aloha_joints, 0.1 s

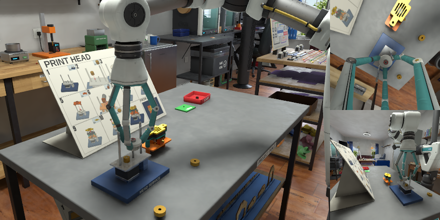R joints 120 -7 -107 76 -61 78 66, 448 225 104, 0 0 -100, -98 -19 0, 35, tips 0 -22 199, 22 14 199, -20 12 199. Torso joints 277. Base. Camera -46 624 415, 65 -68 -34, -72 -69 0
[2.100, -0.120, -1.868, 1.332, -1.065, 1.361, 1.147, 0.20, 0.000, -0.022, 0.199, 0.022, 0.014, 0.199, -0.020, 0.012, 0.199, 0.277, 0.000, 0.000, 0.000]

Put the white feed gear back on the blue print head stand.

[2.096, -0.123, -1.871, 1.333, -1.069, 1.355, 1.149, 0.11, 0.000, -0.016, 0.197, 0.011, 0.007, 0.196, -0.010, 0.008, 0.196, 0.277, 0.000, 0.000, 0.000]
